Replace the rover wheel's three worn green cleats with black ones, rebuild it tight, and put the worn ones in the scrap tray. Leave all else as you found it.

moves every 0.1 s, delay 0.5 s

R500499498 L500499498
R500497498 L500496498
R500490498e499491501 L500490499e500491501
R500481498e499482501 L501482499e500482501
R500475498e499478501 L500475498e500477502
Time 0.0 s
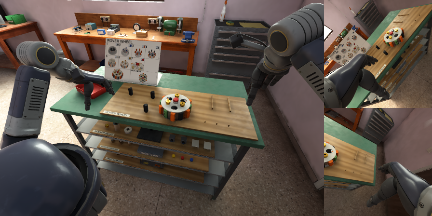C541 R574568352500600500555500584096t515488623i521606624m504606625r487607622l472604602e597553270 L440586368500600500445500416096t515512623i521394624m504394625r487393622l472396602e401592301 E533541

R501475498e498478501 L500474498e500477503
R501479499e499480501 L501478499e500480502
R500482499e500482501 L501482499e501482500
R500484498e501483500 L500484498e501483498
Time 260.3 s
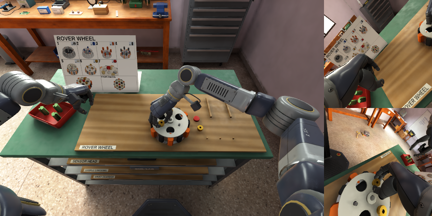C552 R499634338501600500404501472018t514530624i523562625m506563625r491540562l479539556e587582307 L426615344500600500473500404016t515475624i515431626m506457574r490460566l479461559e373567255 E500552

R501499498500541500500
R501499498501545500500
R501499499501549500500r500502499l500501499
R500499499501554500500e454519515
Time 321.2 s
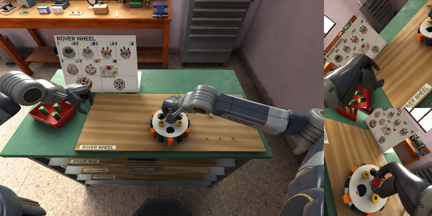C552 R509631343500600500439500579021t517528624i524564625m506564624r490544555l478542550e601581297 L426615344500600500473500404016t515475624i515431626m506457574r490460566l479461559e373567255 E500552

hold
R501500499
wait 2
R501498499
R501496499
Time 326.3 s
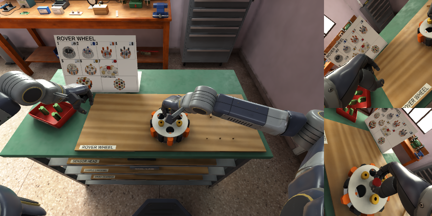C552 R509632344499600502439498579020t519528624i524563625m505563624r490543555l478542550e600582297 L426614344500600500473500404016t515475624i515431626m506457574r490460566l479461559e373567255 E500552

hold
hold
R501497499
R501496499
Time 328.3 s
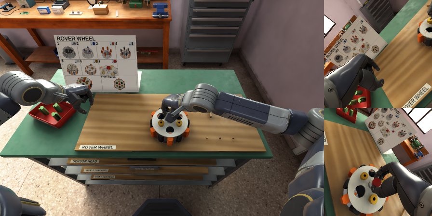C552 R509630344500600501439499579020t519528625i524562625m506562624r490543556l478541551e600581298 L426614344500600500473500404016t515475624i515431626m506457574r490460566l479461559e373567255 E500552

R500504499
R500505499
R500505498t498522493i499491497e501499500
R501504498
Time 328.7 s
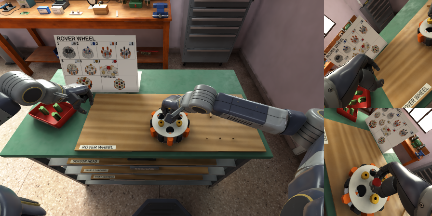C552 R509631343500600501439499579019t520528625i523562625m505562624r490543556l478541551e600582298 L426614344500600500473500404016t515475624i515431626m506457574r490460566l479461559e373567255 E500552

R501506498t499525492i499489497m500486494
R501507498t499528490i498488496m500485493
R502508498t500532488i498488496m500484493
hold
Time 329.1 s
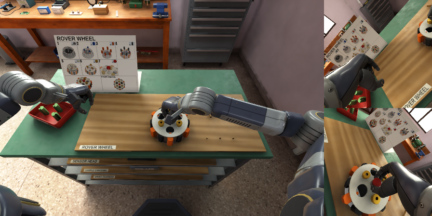C552 R508633344500600501439499579019t520528625i523562625m505562624r490543556l478541551e600583297 L426614344500600500473500404016t515475624i515431626m506457574r490460566l479461559e373567255 E500552

Rt499532488
hold
hold
Rt500537484i497487495m499483492
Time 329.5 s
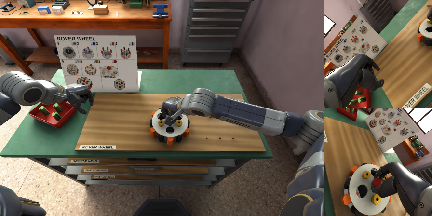C552 R508634344499600502439498579019t520527625i524561625m506561622r490543556l478541551e600583297 L426615344500600500473500404016t515475624i515431626m506457574r490460566l479461559e373567255 E500552

R501509497t500538483i497486495
R501511496m498482492
R501512496t501539482i497484494m498486497
R502513497
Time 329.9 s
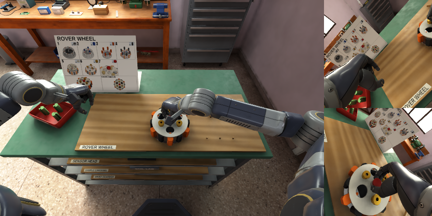C552 R508634344499600502439498579018t519527625i524561625m506561622r490543556l478541551e600583297 L426615345500600500473500404016t515475624i515431626m506457574r490460566l479461559e373567255 E500552

R501500500500500500500
hold
Rt500538482i497483493m501484494
Rt500537483m500482491
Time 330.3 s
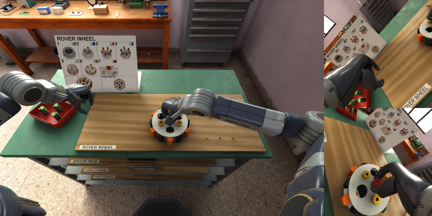C552 R508634344499600502439498579018t519528625i524560624m506561621r490543556l478541551e600583297 L426615345500600500473500404016t515475624i515431626m506457574r490460566l479461559e373567255 E500552

R499501499
hold
hold
R500499500t500531488i499487495m502486493
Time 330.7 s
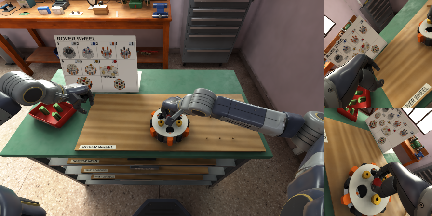C552 R508634344499600502438497579018t520529624i524562625m505562625r490543556l478541551e600583297 L426615345500600500473500404016t515475624i515431626m506457574r490460566l479461559e373567255 E500552

R500495500t499527490i499489496m502488494
R500493500t498523492m502489495
R499494499t498522493i498491497m501489495
R500496498t498516495i498493498m501490496l501501499
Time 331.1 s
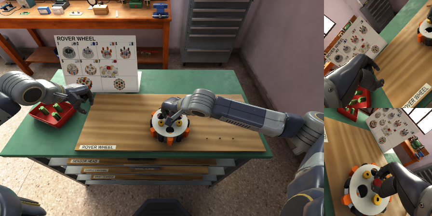C552 R508634344499600502438497579017t519529624i523562625m503562624r490543556l478541551e600584297 L426614345500600500473500404016t515475624i515431626m506457574r490460566l479461559e373567255 E500552

Rt498513496i499495498m500492496
hold
Rt499513497i499496499
hold
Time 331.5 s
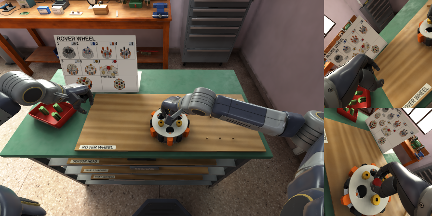C552 R508633344499600502438498579019t519529624i524562625m505563625r490543556l478541551e600583297 L426615344500600500473500404016t515475624i515431626m506457574r490460566l479461559e373567255 E500552

Rt500513497
R501498499
hold
hold
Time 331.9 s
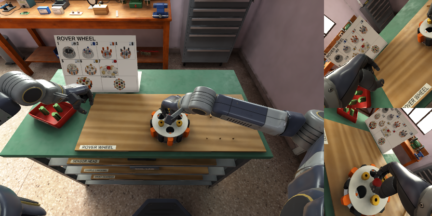C552 R508632344499600502438497579020t518528624i524562625m505563624r490543556l478542550e600582297 L426615344500600500473500404016t515475624i515431626m506457574r490460566l479461559e373567255 E500552

R500498499
R500496499
R500496499t501512497
R500496499
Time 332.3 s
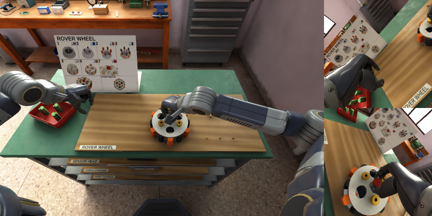C552 R508632344499600502438498579020t518527625i523562625m505563624r490543556l478542550e600582297 L426615344500600500473500404016t515475624i515431626m506457574r490460566l479461559e373567255 E500552

R501497499
hold
hold
hold
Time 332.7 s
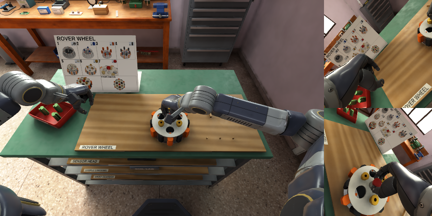C552 R508631344499600502438498579020t518527625i523562625m505563624r490543556l478542550e600582297 L426615344500600500473500404016t515475624i515431626m506457574r490460566l479461559e373567255 E500552

Rt500518495i499493498m500490496r500500501l500499501
R501501498499501499500t500523493i499491497m500488495
R501502498498501499500i499490497
R501502498m500487495r500500499
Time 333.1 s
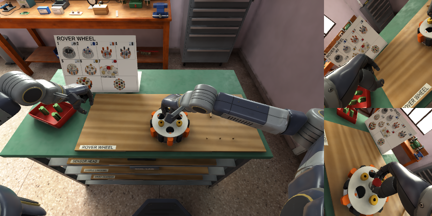C552 R508630344499600502438498579020t519527625i523562625m505563624r490543556l478542550e600582298 L426615344500600500473500404016t515475624i515431626m506457574r490460566l479461559e373567255 E500552

R502502498m500487494l500501500
R501503498
R501504498
R501505499
R500504499
R500504499
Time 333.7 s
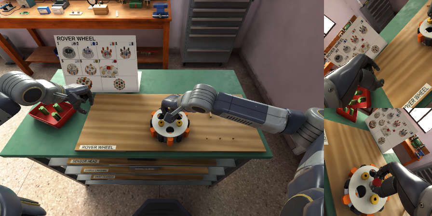C552 R508631343500600500439500579019t520528625i524562625m505562624r490543556l478541551e600582298 L426615344500600500473500404016t515475624i515431626m506457574r490460566l479461559e373567255 E500552

R501504499e500499500
R501505499t500524492m500487494
R501506499t500528490i498489496m500486493
R501508498t500531489i498488496m500485493
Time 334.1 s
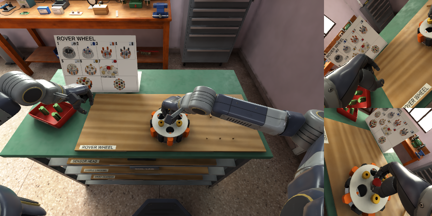C552 R508632343500600500439500579019t520528625i524562625m505562624r490543556l478542551e600583297 L426615344500600500473500404016t515475624i515431626m506457574r490460566l479461559e373567255 E500552

R502507498t500532487i497487495m500485493
Rm500486494
Rt499532487
R502506498
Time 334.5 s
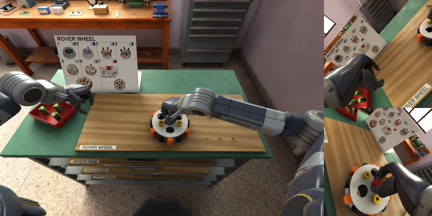C552 R508634343499600501439499579018t521528625i524561625m505561623r490543556l478542551e600583297 L426615344500600500473500404016t515475624i515431626m506457574r490460566l479461559e373567255 E500552

hold
R502507498t499536484i498485494m500484493
R502509498t499537484i498484494m500483493
R502510498t499537483
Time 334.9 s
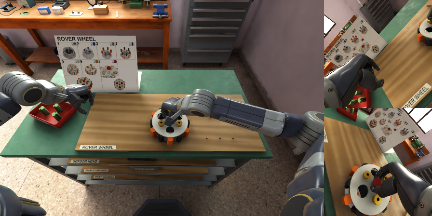C552 R508635344499600501439498579017t522528625i523561625m505560621r490543556l478542551e600584297 L426615345500600500473500404016t515475624i515431626m506457574r490460566l479461559e373567255 E500552

R502512498t499539482i497483494m500487497
hold
R501501500500500500500t498529487i498487495
R502502500499500499500t499530485
Rt499530484i498487494m500489496
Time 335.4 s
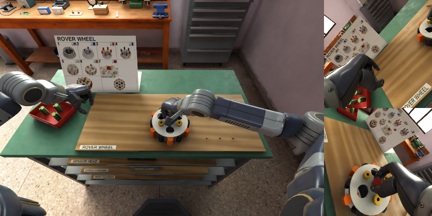C552 R508635344499600502439498579017t522528625i524561625m505560621r490543556l478542551e600584297 L426615345500600500473500404016t515475624i515431626m506457574r490460566l479461559e373567256 E500552

hold
hold
hold
R503499499t498528486i498489495m500491496
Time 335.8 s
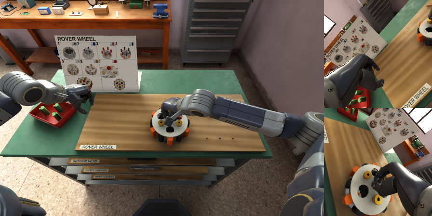C552 R508634344499600502439498579005t522536623i523557624m505556622r490543556l478542551e600584297 L426615345500600500473500404016t515475624i515431626m506457574r490460566l479461559e373567256 E500552

R503495499t497524489i498491496m500493497
R502494500t497520492i498492497m500494498
R502493500t496517493i499493497m500495498
Rt496515494i499494498
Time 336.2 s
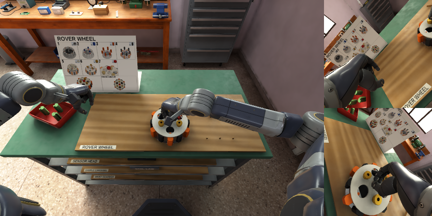C552 R508634344499600501439499579005t522536623i523557624m505556622r490543556l478542551e600584297 L426615345500600500473500404016t515475624i515431626m506457574r490460566l479461559e373567255 E500552

R502497499t497505498i500498499m500497499
Rt498503500i499495500m501499501
Ri499495499
Rt498494505i501500502m501502504r500497510l501497509
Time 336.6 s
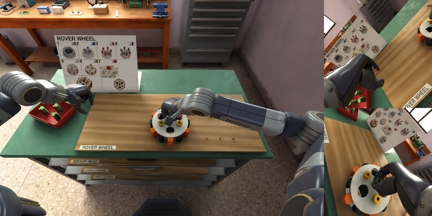C552 R508633343500600500439500579003t521539622i523557624m505557623r490543556l478542551e600583297 L426615344500600500473500404016t515475624i515431626m506457574r490460566l479461559e373567255 E500552

Rt498495504i501498501m500501503
Rt498497503m500499502l501498507
Rt499501501i500495500m500497502r500500503
R501500499t500507498i499497499m500498500r499500500l500500499
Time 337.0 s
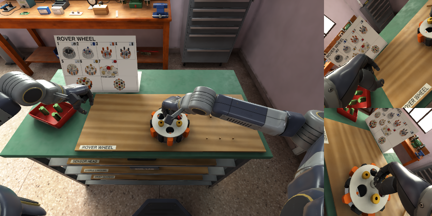C552 R508632343500600501439499579000t517546620i523555624m506553622r490543556l478542551e600583297 L426615344500600500473500404016t515475624i515431626m506457574r490460566l479461559e373567255 E500552

Rt501514495i498494498m500495498r500500497l500500497
Rt502519492i498491496m499493495l501500497
Rm499493496r500500497l501501497
Rr500500497l501501497
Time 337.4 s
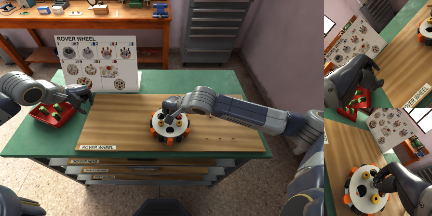C552 R508632343499600501439499579000t515541625i524554625m506552624r490540565l479539560e600583297 L426615344500600500473500404016t515475624i515431626m506457574r490460566l479461559e373567255 E500552

R500501499t501514494i498493497m500494497l500500498
R501504499t501503498i499501500m500503500r500500501l501500501
R501507498499500500500t500486501i502513501m500515502l500499503
Rt500477501i501518501m500520502l500499504
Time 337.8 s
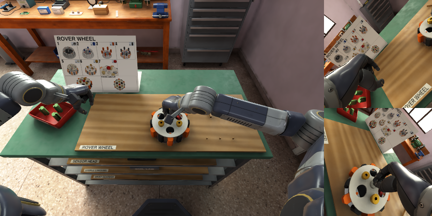C552 R508632343500600501439499579000t515545624i524551625m506551624r490540563l479539557e600582297 L426615344500600500473500404016t515475624i515431626m506457574r490460566l479461559e373567255 E500552

Rt499474501i500518500m500523503r500500502l500500503
R500504500t499484500m501524505r500500502l500500502
Rt500495500m501512502r500500502
Rt500501500i499501500m501500500r500500502
Rm500496500
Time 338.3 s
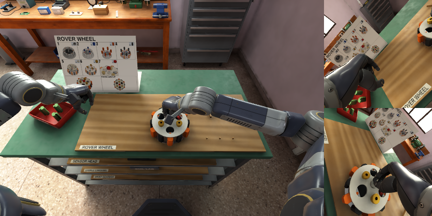C552 R508632343499600501439499579000t515544623i524555625m506552622r490540562l479539556e600583297 L426615344500600500473500404016t515475624i515431626m506457574r490460566l479461559e373567255 E500552

R501498498
hold
hold
Rt500499500i500501500 Lt501502500i500499499
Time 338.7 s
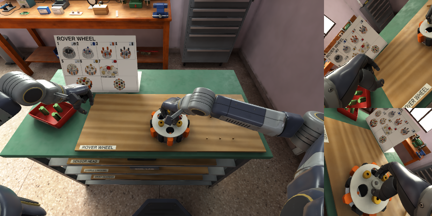C552 R508634343500600500439500579040t515520624i524572626m506576626r490540565l479539559e600584297 L426615344500600500473500404016t515475624i515431626m506457574r490460566l479461559e373567255 E500552

Lt501510500i500490499
R501499499 Lt500518500i499482500
Lt500524500i500476500
Lt500526500i500478500
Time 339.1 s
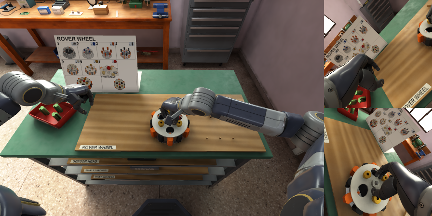C552 R508634343500600500439500579036t515521624i523572626m506573626r490540566l479539560e600584297 L426615344500600500473500404016t515475624i515431626m506457574r490460566l479461559e373567255 E500552

Lt500521499i500481498
Li500489498
Lt500504499
hold
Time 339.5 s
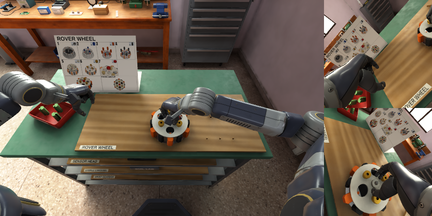C552 R508634343500600500439500579037t515521624i523573626m506573626r490540566l479539560e600583297 L426615344500600500473500404035t515488624i515417626m506457574r490460566l479461559e373567255 E500552

hold
hold
hold
R500499499
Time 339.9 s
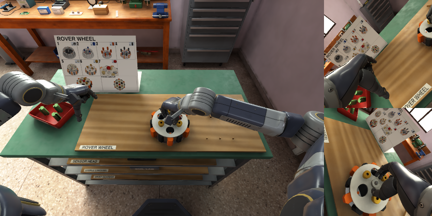C552 R508634343500600500439500579037t515521624i523573626m506573626r490540566l479539560e600583297 L426615344500600500473500404071t515512623i515395624m506457574r490460566l479461559e373567255 E500552

R500495499
R501489499t500499500i500501500m500502500
R501483499t500490500i500510500m500510500
R501480499t500482500i500518500m500518500
R501474498t500476500i500524500m500524500
R502466499500501500500t500476498i500520499m500524499e501479507
R513465497500503500500m500516499
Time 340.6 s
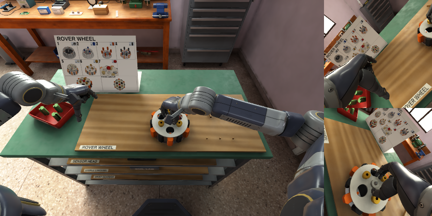C552 R508632343500600500439500579037t515521624i523573626m506573626r490540566l479539560e600583297 L426615344500600500473500404072t515512623i515394624m506457574r490460566l479461559e373567255 E500552

R528470495500507500500i500508499
R544476493500510500500
R556480491500512500500e532492463
R561482491500513500500e534491455
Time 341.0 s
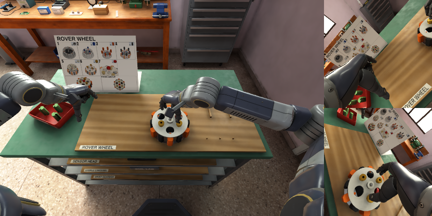C552 R509622343499600500439500579080t515500625i523595626m506594626r490540566l479539560e600579298 L426615344500600500473500404072t515512623i515394624m506457574r490460566l479461559e373567255 E500552

R561483491500514500500e529492453
R557484491499513499500e524493455
R552486492499512499500e518496458
R539489494500509500500e511498467
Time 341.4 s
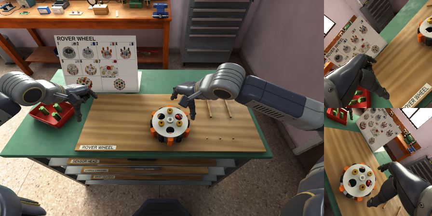C552 R523609341500600500449499586096t515488623i523605624m507606625r490540566l479539560e608572293 L426615344500600500473500404072t515512623i515394624m506457574r490460566l479461559e373567255 E500552

R525493496500506500500
R513496498
R505498499
hold
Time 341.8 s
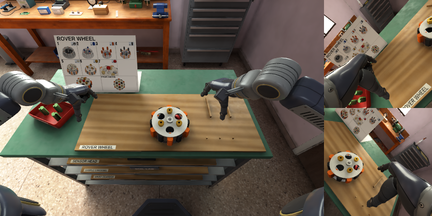C552 R549602337500600500467500594096t515488623i523605625m507606625r490540566l479539560e621569272 L426615344500600500473500404072t515512623i515394624m506457574r490460566l479461559e373567255 E500552

hold
R500500499500501500500
hold
hold
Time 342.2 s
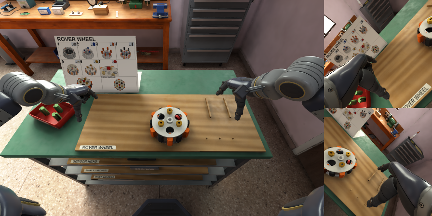C552 R558600336500600500474499597096t515488623i523605625m507606625r490540566l479539560e624569262 L426615345500600500473500404072t515512623i515394624m506457574r490460566l479461559e373567255 E500552

hold
hold
hold
hold
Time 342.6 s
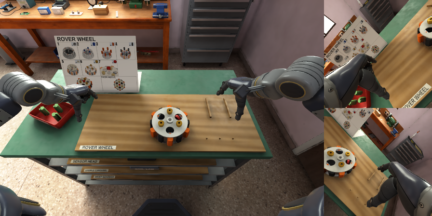C552 R559600336500600500475500597096t515488623i523605625m507606625r490540566l479539560e624569262 L426615344500600500473500404072t515512623i515394624m506457574r490460566l479461559e373567255 E500552

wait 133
L507500499500501500500t500493502i500511502
L516500500500503500500t500487502i500518502
L525501501500505500500t500487501i500516501
L533502501500506500500t500490500i500511500
L537502501500506500500i500511500e506500527
L537502501501506500500i500512500e507500527
L536502501501506500500t500498498i500511500e509500528
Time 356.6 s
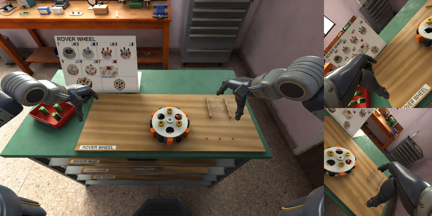C552 R559600336500600500475500597096t515488623i523605625m507606625r490540566l479539560e625569262 L429615345500600500471500404061t515507624i515405626m506457574r490460566l479461559e374568257 E500552

L536502501500507500500t500492499i500512500
L536502501500507500500t500489500i500512500
L536502501500506500500t500488500i500506500
L536502501500506500500t500489500i500506500
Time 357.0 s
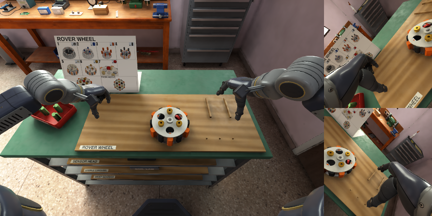C552 R559600336500600500475500597096t515488623i523605625m507606625r490540566l479539560e624569262 L443616345500600500464500407043t515496626i515418626m506457574r490460566l479461559e375568265 E500552

L536502501500506499500t500489500e516501527
L537502501501506499500t500489500e520501528
L536502502501507500500t500499500i500502499e521502527
L536502501500507500500t500495499i501507498m500500499r500500499l500500499e522501526
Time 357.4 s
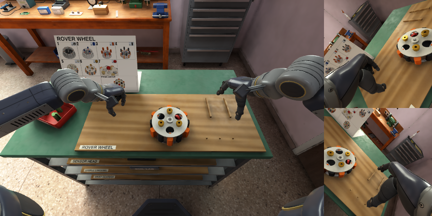C552 R559599336500600500475500597096t515488623i523605625m507606625r490540566l479539560e624569262 L459617346500600500454500411028t515488624i515433626m506457574r490460566l479461559e380568278 E500552

L536502501500506500500t500497500i500499500m500500499r500501500l501500500e523501525
L536502501500506500500t500494499i500503499r500500499e525502524
L536502501501507500500t501487497i501510497m500500498r500500498l500500498e525502522
L535502501501507499500t500498500i500498500m500500501r500500501l500500501e526501520
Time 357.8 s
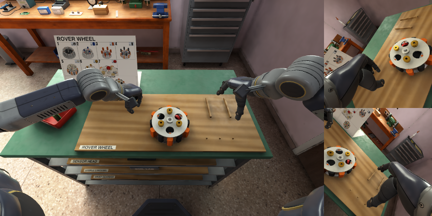C552 R559600336500600500475500597096t515488623i523605625m507606625r490540566l479539560e624569262 L475618347500600500446500416013t515475625i515437626m506457574r490460566l479461559e388569290 E500552

L535501501500506499500t500497500i500501500m500500501r500500501l500500501
L535501501500506500500t499505502i498491502
L535503501500506500500i499495501
L530505500501505499500
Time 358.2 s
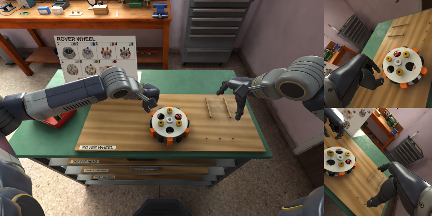C552 R558600336500600500475500597096t515488623i523605625m507606625r490540566l479539560e624569262 L491620348500600500438500422007t515471624i516440624m506456574r490460565l479461559e398570302 E500552

L524507500501504499500t500501500e521501509
L515508500500503500500e515501506
L507508499500502500500e507504502
L504508499
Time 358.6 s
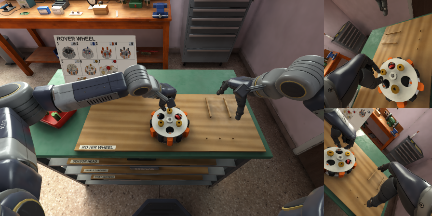C552 R558599336500600500475500597096t515488623i523605625m507606625r490540566l479539560e624568262 L507620349500600500430500428004t515468624i516440625m506456574r490460566l479461560e410570310 E500552

L502509500
L501511499
L500511498
L499510499
